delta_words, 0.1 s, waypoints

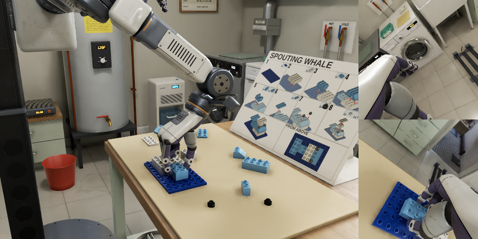R -4 352 702, 0 100 0, -90 0 -43, 15, tips 15 26 124, 15 66 126, 7 45 62, -10 43 56, -22 41 51. L -118 -10 1643, 0 100 0, -89 0 -45, 96, tips 15 12 123, 21 -106 124, 4 -106 125, -13 -107 122, -28 -104 102. Base. Camera 390, 0 31 95, 100 0 0

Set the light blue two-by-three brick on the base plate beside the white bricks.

R up 2 tipaway 0 close 14t500502499i500498500m500500500r500500500l501499500 L right 1 near 1 tipaway 0 B500500500
